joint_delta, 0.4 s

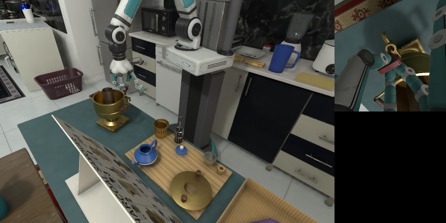R joints -5 21 124 -2 38 -18, 474 30 924, -5 -2 -100, 91 41 -6, 7, tips 0 -11 146, 95 -31 143, 7 9 146, -7 9 146, -95 -31 143. Torso joints 699. Base. Camera 756 805 1341, -48 -67 -57, -83 56 3

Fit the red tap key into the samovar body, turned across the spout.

R505508521517445486493t500515491i504499497m494487492r506487492l496499497 B500500500
